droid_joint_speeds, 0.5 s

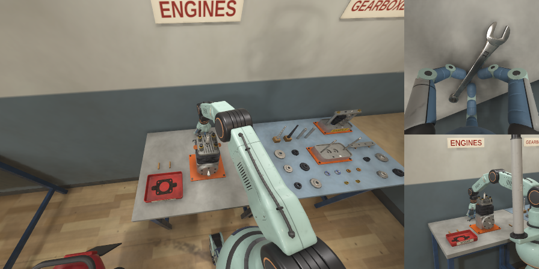R joints -9 67 52 -1 55 -15, 647 104 -1, 0 0 -100, 91 41 0, 24, tips 0 -20 132, 18 10 132, -18 10 132. Torso joints 296. Base. Head -8 50. Camera 47 199 744, 64 -9 -77, -14 -99 0

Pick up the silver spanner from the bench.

[0.00, 0.00, 0.00, 0.00, 0.00, 0.00, 0.90, 0.000, -0.001, 0.000, -0.012, -0.008, 0.000, 0.012, -0.007, 0.000, 0.000, 0.000, 0.000, 0.000, 0.00, 0.00]
